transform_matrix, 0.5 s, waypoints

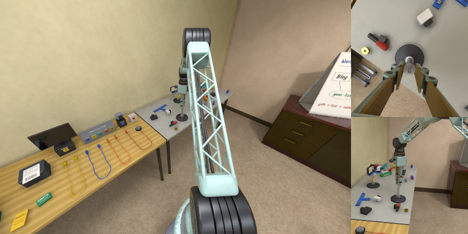R 744 -624 163, 0 0 -100, 50 -87 0, 32. Camera 42 150 812, 57 -55 -61, -69 -72 0
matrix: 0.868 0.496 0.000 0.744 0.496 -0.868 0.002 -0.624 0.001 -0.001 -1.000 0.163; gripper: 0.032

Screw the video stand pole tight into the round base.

matrix: 0.960 -0.281 0.002 0.744 -0.281 -0.960 0.001 -0.624 0.001 -0.001 -1.000 0.163; gripper: 0.000
